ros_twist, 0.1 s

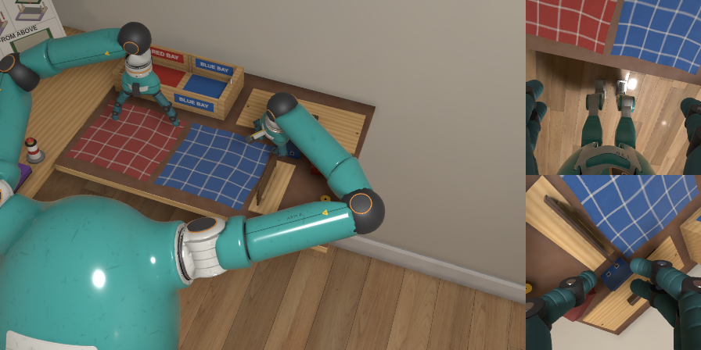R 497 -303 187, 40 15 -90, 64 66 39, 31, tips 0 -25 145, 12 24 146, -12 24 146. L 440 1 268, 0 0 -100, 0 -100 0, 126, tips 0 75 145, 12 -74 147, -12 -74 147. Base. Camera -620 -435 1349, 65 8 -75, 17 -98 4

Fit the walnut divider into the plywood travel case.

right_twist: {linear: {x: -0.071, y: -0.017, z: -0.002}, angular: {x: -0.37, y: 0.35, z: 0.61}}
right_gripper: {position: 0.032}
right_thumb: {thumb_x: 0.000, thumb_y: 0.000, thumb_z: 0.000}
right_index: {index_x: 0.000, index_y: 0.000, index_z: 0.000}
right_middle: {middle_x: 0.000, middle_y: 0.000, middle_z: 0.000}
left_twist: {linear: {x: 0.000, y: 0.000, z: 0.000}, angular: {x: 0.00, y: 0.00, z: 0.00}}
left_gripper: {position: 0.126}
left_thumb: {thumb_x: 0.000, thumb_y: 0.000, thumb_z: 0.000}
left_index: {index_x: 0.000, index_y: 0.000, index_z: 0.000}
left_middle: {middle_x: 0.000, middle_y: 0.000, middle_z: 0.000}
cmd_vel: {linear: {x: 0.000, y: 0.000}, angular: {z: 0.00}}
